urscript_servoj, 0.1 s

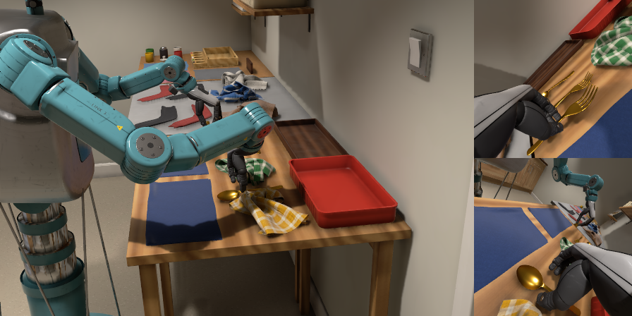R joints 56 24 -45 71 80 -82 -67, 523 -124 40, 0 0 -100, -10 100 0, 48, tips 15 15 124, 21 78 125, 4 78 126. L joints 23 40 -16 111 34 -76 20, 507 300 62, 0 0 -100, -99 11 0, 2, tips 15 -38 124, 21 -55 125, 4 -55 125. Torso joints 298. Base. Camera 296 -1361 603, 17 92 -37, 98 -19 -3
servoj([0.9748, 0.4136, -0.7856, 1.2340, 1.3999, -1.4259, -1.1771]) # right
rq_move(127) # right
set_thumb([0.015, 0.015, 0.124]) # right
set_index([0.021, 0.078, 0.125]) # right
set_middle([0.004, 0.078, 0.126]) # right
servoj([0.4084, 0.7065, -0.2737, 1.9435, 0.5849, -1.3275, 0.3482]) # left
rq_move(249) # left
set_thumb([0.015, -0.038, 0.124]) # left
set_index([0.021, -0.055, 0.125]) # left
set_middle([0.004, -0.055, 0.125]) # left
set_torso([0.298])
set_base([0.000, 0.000, 0.0000])

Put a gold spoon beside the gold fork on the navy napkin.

servoj([0.9340, 0.4522, -0.7782, 1.3277, 1.4006, -1.4245, -1.1352]) # right
rq_move(128) # right
set_thumb([0.015, 0.016, 0.124]) # right
servoj([0.4092, 0.7073, -0.2730, 1.9459, 0.5853, -1.3295, 0.3494]) # left
rq_move(254) # left
set_thumb([0.016, -0.056, 0.117]) # left
set_index([0.020, -0.043, 0.120]) # left
set_middle([0.004, -0.049, 0.122]) # left
